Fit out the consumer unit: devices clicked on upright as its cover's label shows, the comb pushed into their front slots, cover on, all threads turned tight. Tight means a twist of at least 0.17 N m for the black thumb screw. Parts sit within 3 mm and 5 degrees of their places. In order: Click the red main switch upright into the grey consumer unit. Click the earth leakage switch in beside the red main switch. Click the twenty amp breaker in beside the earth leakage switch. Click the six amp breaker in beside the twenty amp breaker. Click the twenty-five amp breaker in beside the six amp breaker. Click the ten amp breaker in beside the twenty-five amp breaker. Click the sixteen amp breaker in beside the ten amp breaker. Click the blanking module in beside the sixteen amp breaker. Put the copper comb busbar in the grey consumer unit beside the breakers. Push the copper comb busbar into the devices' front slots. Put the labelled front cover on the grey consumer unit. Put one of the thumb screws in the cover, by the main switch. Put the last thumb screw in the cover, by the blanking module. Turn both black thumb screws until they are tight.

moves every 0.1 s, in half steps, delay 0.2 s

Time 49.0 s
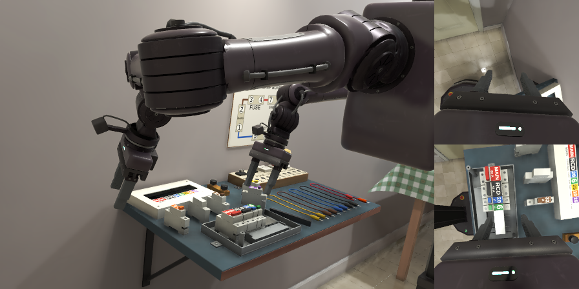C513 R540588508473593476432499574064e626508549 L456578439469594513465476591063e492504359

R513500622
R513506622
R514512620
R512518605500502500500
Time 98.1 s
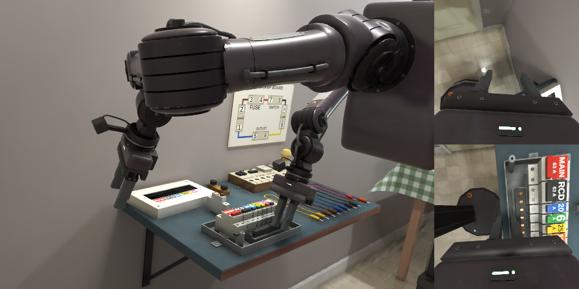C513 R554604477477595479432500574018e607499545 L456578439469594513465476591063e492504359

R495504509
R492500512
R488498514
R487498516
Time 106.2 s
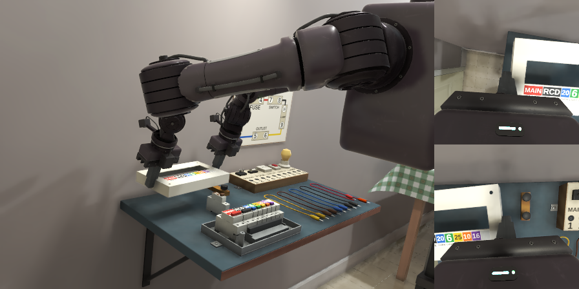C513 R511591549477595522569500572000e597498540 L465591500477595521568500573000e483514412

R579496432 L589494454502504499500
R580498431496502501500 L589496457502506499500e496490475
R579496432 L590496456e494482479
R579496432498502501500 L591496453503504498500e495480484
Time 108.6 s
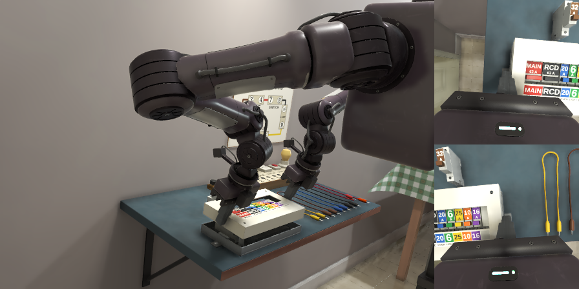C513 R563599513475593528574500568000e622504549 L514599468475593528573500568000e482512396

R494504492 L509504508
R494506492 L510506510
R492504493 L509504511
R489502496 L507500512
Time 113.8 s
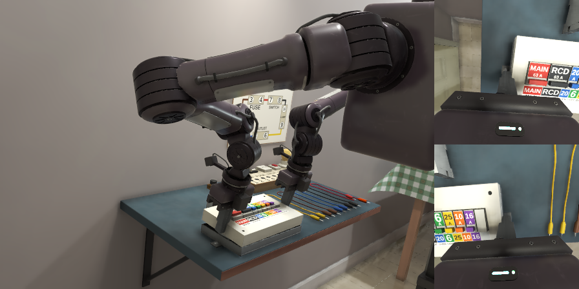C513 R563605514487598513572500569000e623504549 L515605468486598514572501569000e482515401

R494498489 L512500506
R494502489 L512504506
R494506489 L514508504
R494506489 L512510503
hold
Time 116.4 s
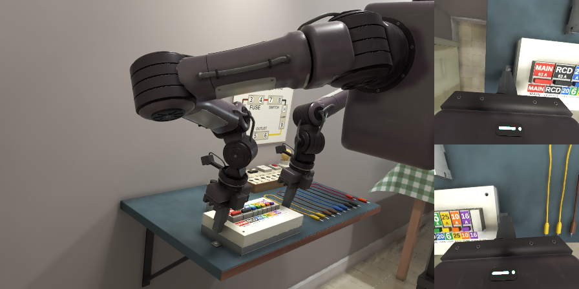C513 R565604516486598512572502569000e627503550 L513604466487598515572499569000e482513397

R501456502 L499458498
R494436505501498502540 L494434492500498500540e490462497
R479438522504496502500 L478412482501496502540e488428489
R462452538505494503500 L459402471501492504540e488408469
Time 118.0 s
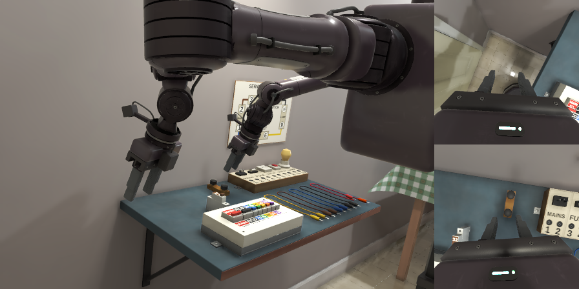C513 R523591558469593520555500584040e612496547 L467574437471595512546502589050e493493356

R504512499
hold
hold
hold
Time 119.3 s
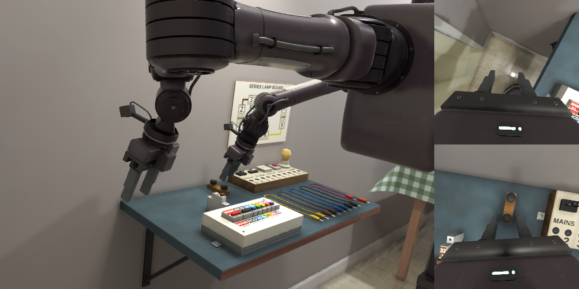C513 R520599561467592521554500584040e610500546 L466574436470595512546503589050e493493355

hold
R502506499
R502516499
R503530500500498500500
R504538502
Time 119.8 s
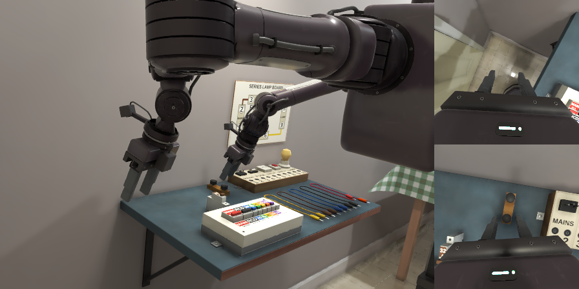C513 R520599561467592521554500584040e610501546 L466574436470595512546503589050e493493355

R503532500
R503518500
R502508499
hold
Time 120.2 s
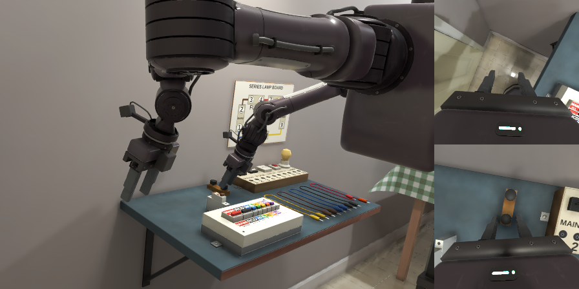C513 R520607561467592521553500585040e608505545 L466574436470595512546503589050e493493355

hold
R503498500500500500472
hold
hold
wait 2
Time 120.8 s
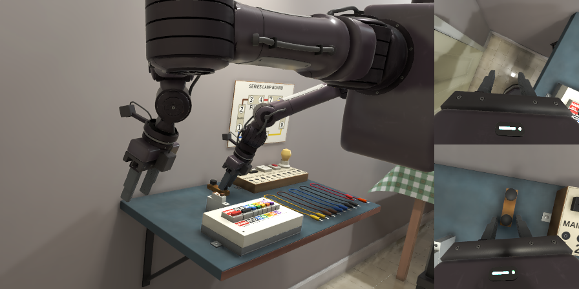C513 R520608561467592521553500585040e608505544 L466574436470595512546503589050e493493355

hold
hold
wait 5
R503490500
R504480499
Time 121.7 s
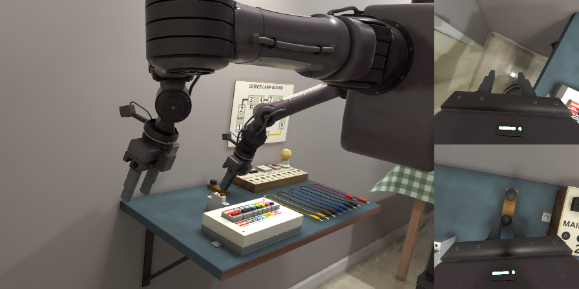C513 R520608561467592521553500585022e608505544 L466574436470595512546503589050e493493355

R503454495
R503430485498498501500
R507416464500494500500
R510420436500490500500
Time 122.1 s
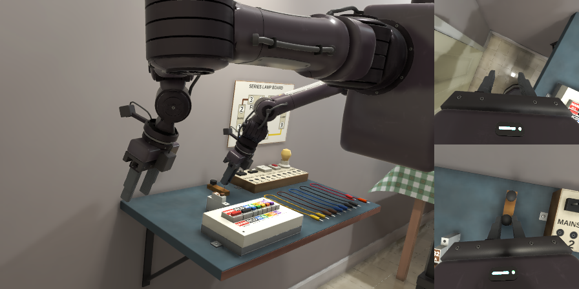C513 R520601560467592521553500585022e609503546 L466575436470595512546503589050e493493355

R510440407500486500500e507466505
R513466388500484500500e494478499
R512486378500482500500 L503498500
R512496378499482498500
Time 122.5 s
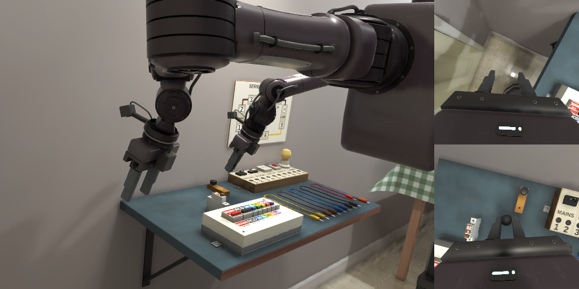C513 R522586544465592518546500589022e614494548 L466574436470595512546503589050e493492355

R512500378499482498500
R514500376500480500500
R514500376500480500500
R515500378500482500500
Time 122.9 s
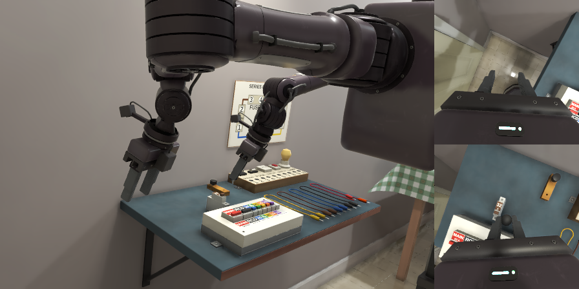C513 R524585517463592513533500594022e609494546 L466574436470595512546503589050e493492356

R515502378500482500500e442508469
R513504379500482500500e436506462
R512506380500482500500
R513510382500482500500
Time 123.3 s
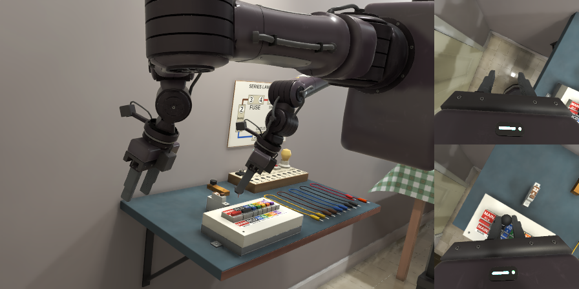C513 R526586490462592508519500598022e598496541 L466574436470595512546503589050e493492356

R512510396498484501500
R510508420498488501500
R508504450500492500500
R507502477500496500500
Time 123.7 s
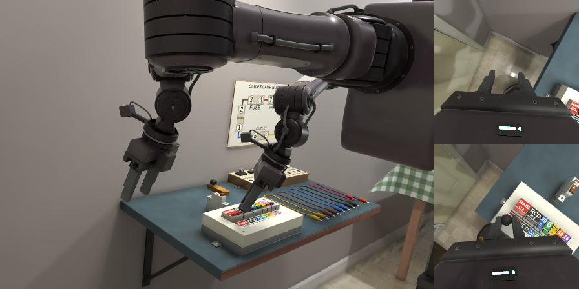C513 R528588466461592503507500600022e585499530 L466574435470595512546503589050e493492356

R504500492
hold
hold
hold
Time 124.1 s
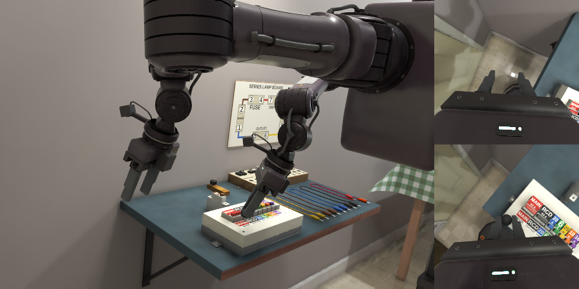C513 R529589461461592502504500600022e581501526 L466574436470595512546503589050e493492356

hold
R503504500
R503510500
R503518500
R503524500
R502520499
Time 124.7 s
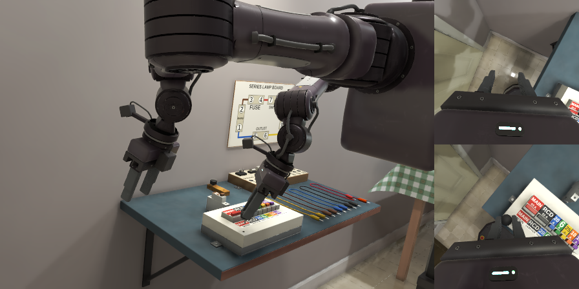C513 R529590461461592502504500600022e581502526 L466574436470595512546503589050e493492356

R503512500
R503508500
R503508500
R504508499
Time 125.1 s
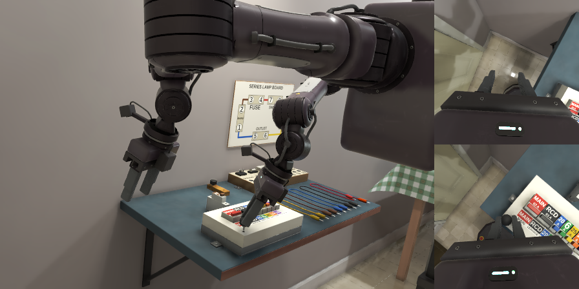C513 R528594461461592502504500600022e581504526 L466574436470595512546503589050e493492356

R503508498
R502508499
R503512500
R503514500
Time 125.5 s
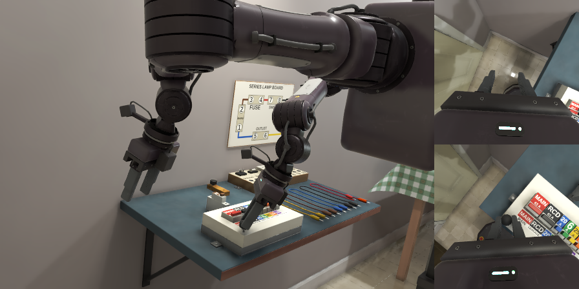C513 R529596461461592502504500600022e581505525 L466574436470595512546503589050e493492356

hold
hold
R503506500
R503500500
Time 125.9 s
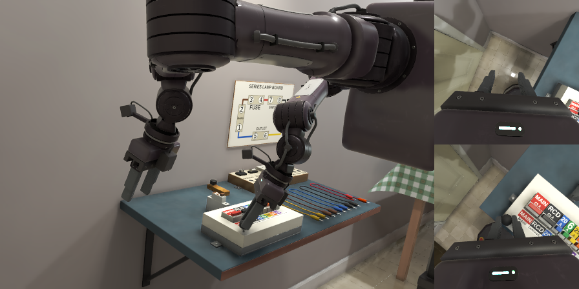C513 R529596461460592502504500600022e581505525 L466574436470595512546503589050e493492356

R504500499
R506502498
R507502499
R507502502
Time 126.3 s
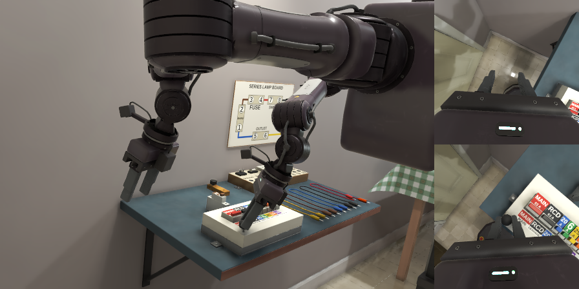C513 R528596461461592502504500600022e581505525 L466575436471595512546503589050e493492356

R505502503
R504502505
R500502503
R498502501
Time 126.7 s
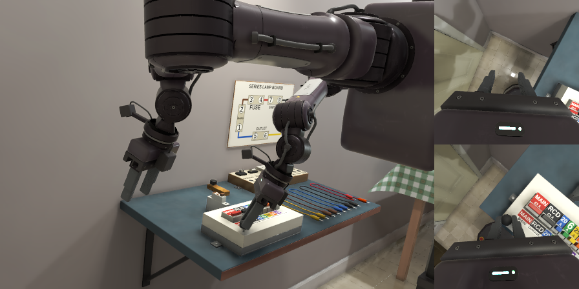C513 R529596461460592501504500600022e582505526 L466574436470595512546503589050e493492356

R499502498
R500502497
R503500495
R506498495
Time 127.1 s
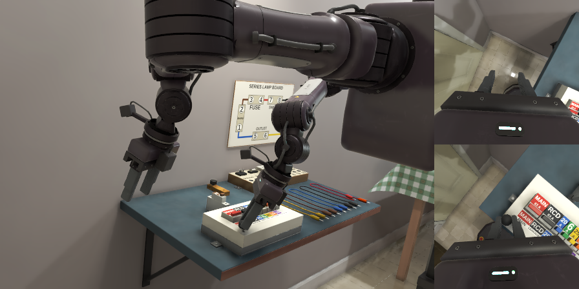C513 R528596461461592502504500600022e581505525 L466574436470595512546503589050e493492356

R509498495
R510498497
R509500498
R506502501
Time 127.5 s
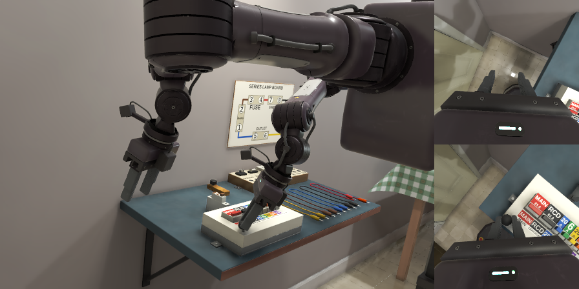C513 R528596461460592502505499600022e581505525 L466574436470595512546503589050e493492356

R506506501
R504506499
R506504498
R506504498
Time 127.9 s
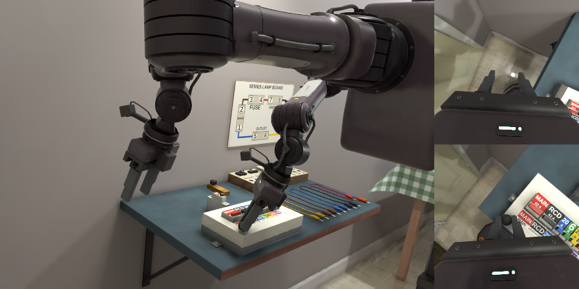C513 R528597461460592502504500600022e581506525 L466574436470595512546503589050e493492356

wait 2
R506502498500500497511
R506500498
hold
R506500498500498500500
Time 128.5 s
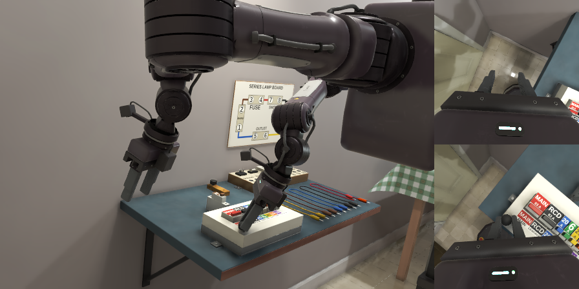C513 R528597461461592502505500600022e581506525 L466574436470595512546503589050e493492356

hold
hold
hold
hold
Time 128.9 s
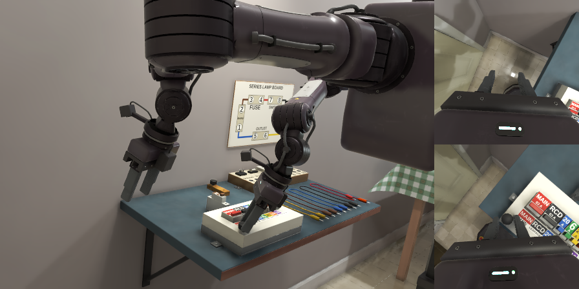C513 R529597461461592501504500600033e581506525 L466574435470595512546503589050e493492356

hold
hold
R503490500
R502478503
R500462516500504500500
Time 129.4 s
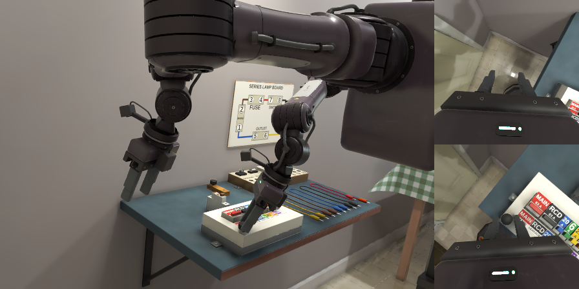C513 R529597461461592502504500600033e581506525 L466574436470595512546503589050e493492356

R497452535500506503507
R491464566500508503500
R487480592500512503500
R485492609501516504500
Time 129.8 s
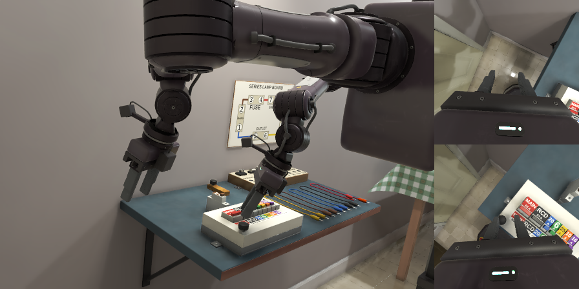C513 R528589467460592503507500600033e583501528 L466574435470595512546503589050e493492356

R483498616502516506500e556484545
R481498620502516506500e556484537
R481498620499516506500e556484535
R482498622499518506500e551488528
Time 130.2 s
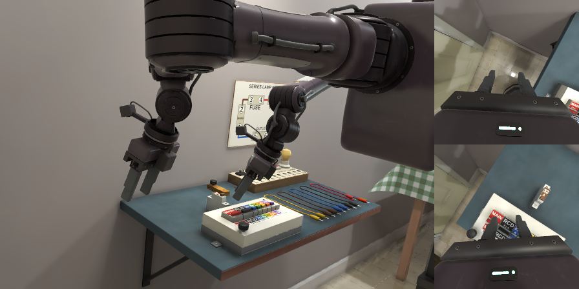C513 R524588491458590508518500598040e595497539 L466574436470595512546503589050e493492356

R482498622502518506500e542494520
R482498619502516506500
R484498621502516506500
R484498621501516504500
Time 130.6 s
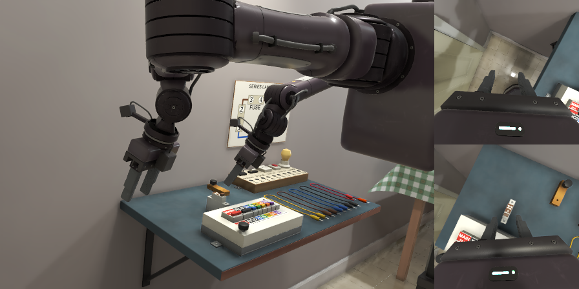C513 R519588518456589514531500595040e607495545 L466574436470595512546503589050e493492356

R484498621501516504500
R482496619504518505500
R482498619504518505500
R483506611504514505500
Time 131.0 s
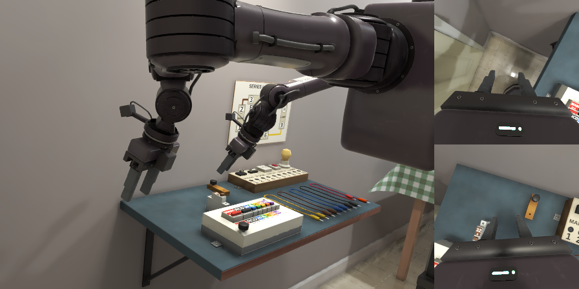C513 R515588541455587519541501591040e613495547 L466574436470595512546503589050e493492356

R487518595502512506500
R491538566501510504500
R497552538501506502500
R501544517
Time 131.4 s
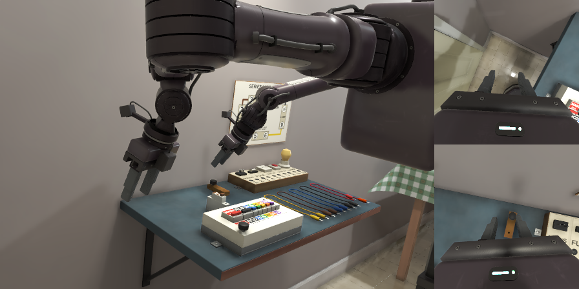C513 R511591568455585527552501585040e611497547 L466574436470595512546503589050e493492356

R502524503
R503510498
hold
hold
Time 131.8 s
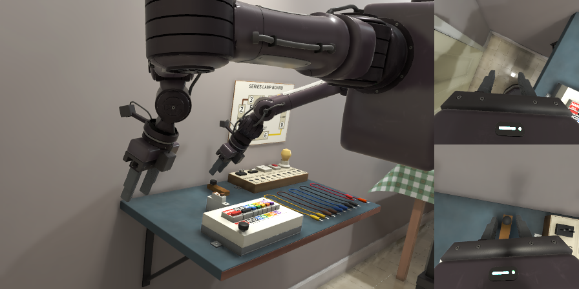C513 R511599571455585528553500585040e608503545 L466574436470595512546503589050e493492355

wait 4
R503504500
R503512500
R502528499
R502538499e479520486
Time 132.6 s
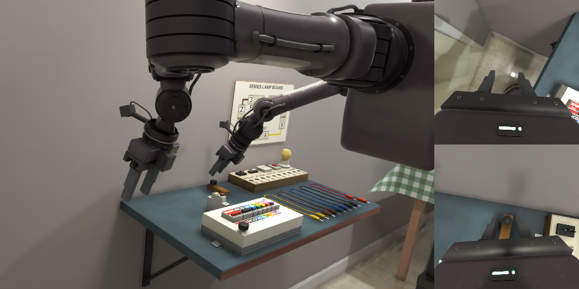C513 R511600571455585528553500585040e608504545 L466574436470595512546503589050e493492355

R503532500500502500500
R503518500
R504508499
hold
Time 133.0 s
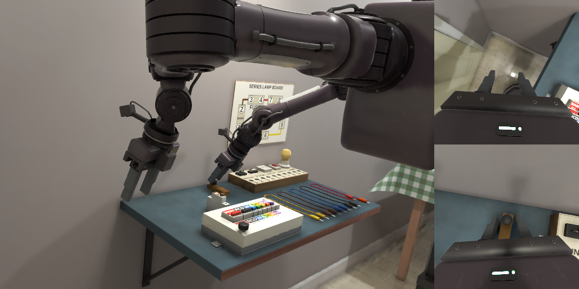C513 R510606571455585528554500584040e605507543 L466574436470595512546503589050e493492356

R503498500
R503498500501500502472
hold
R503498500500500500500
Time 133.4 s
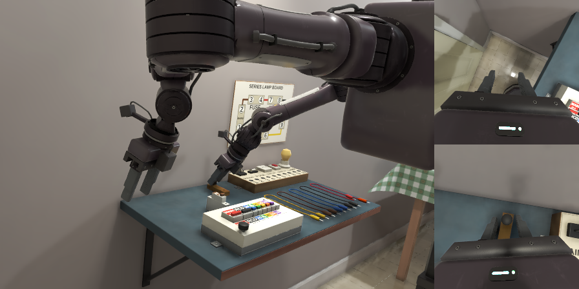C513 R510608571455585529554500584040e605508543 L466574436470595512546503589050e493492356

hold
hold
hold
hold
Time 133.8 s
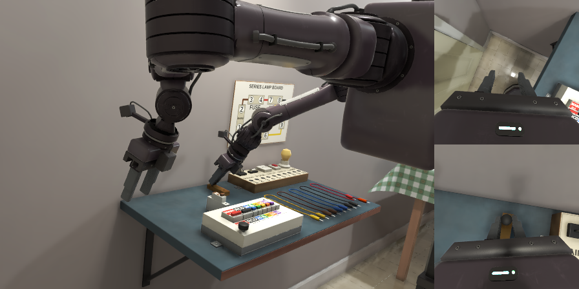C513 R510608571455585529554500584023e605508543 L466574436470595512546503589050e493492356

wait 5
R504492499 L506500501500496500484
R504480499 L512502503502490499500
R506452495500496500500 L527506509499474496500
R513428487500492500500 L544510513498458494500
R528416468500480500500 L560514521498442491500
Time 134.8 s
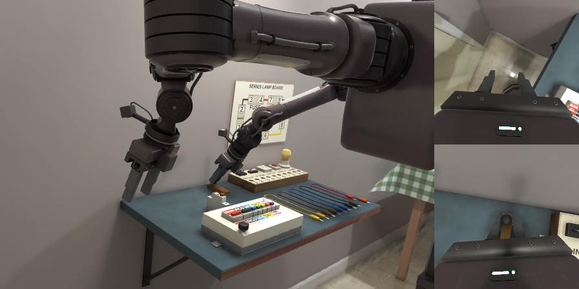C513 R510606571455585529554500584023e606507543 L467575436471595511542502591050e493492356

R545420444500466500500e532470518 L574520525500428490500e452498597
R562442420499454498500e576454524 L581520528501422489500e457482606
R575466404498444501500e582460519 L580520526501422489500e468468605
R581486397498438501500e578474512 L578520527504420489500e479460602
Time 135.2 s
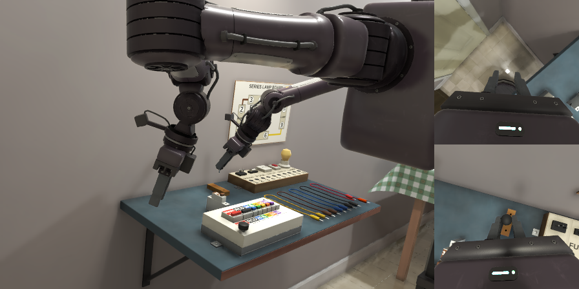C513 R515589564452585523541499591023e617496549 L479579440475597499502501600034e484492372

R582498394497438500500e567486503 L578522527505420491500e487460592
R582504394497438500500e558492502 L578522530508420491500e494486576
R580508395499438498500e548494500 L578522530509420493500e495510555
R570512408500446500500e530498499 L578522530511422494500e498524545
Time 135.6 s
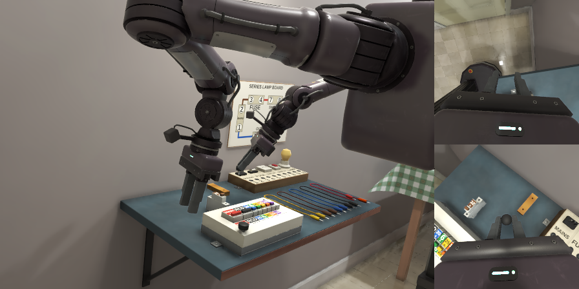C513 R532585543447585500498499600023e635489551 L496583446486599490446501584034e479484393

R558516425500456500500 L577522533511422494500e498524542
R537512453500472500500 L576522534512422496500e501526543
R518508478500486500500 L572520532513424497500
R508504491 L561518528512434498500
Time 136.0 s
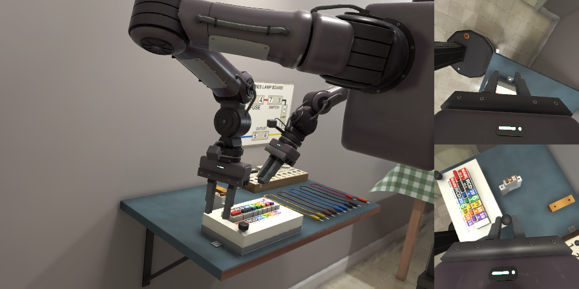C513 R545587525451585481463499593023e644488551 L511588452495600491411500546034e479488404

L550514521508448501500
L533508512506468501500
L515502506503484500500
L506500501
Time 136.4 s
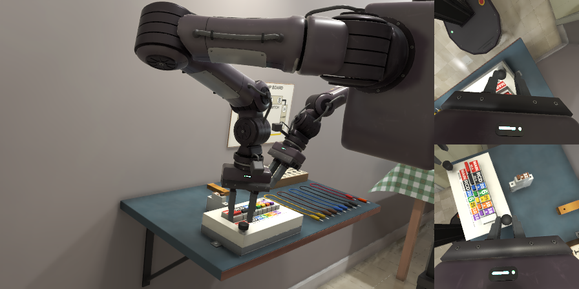C513 R549588520453585476454500589023e644489551 L526593460500600499400499491034e480494412

hold
hold
hold
hold
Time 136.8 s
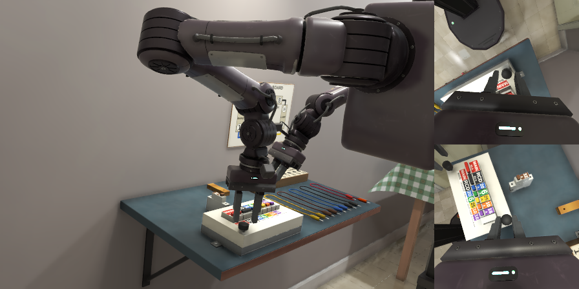C513 R549588520453585476454499589023e644489551 L528593461500600500401500484034e480495414

R500500497 L500498497
L498498497
hold
L500500497
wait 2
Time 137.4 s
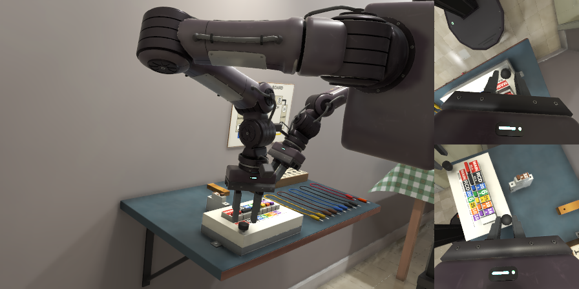C513 R549588520453585476454499589023e644489551 L528593460500600500401500485034e480495414

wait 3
R499502498
R499508498
R500516500e496520501
R500524500e497532500
R502520499
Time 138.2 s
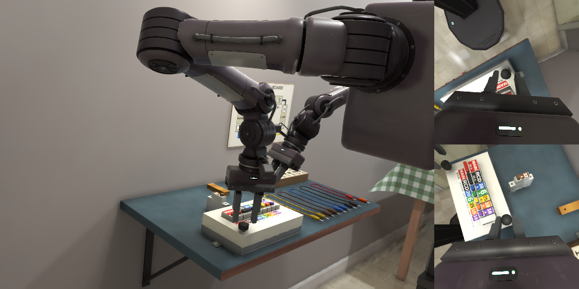C513 R548590520453585476454499589023e643489551 L528593460500600500401500485034e480495414

R502512499500500500500
R500508500
R500508497
R500506497
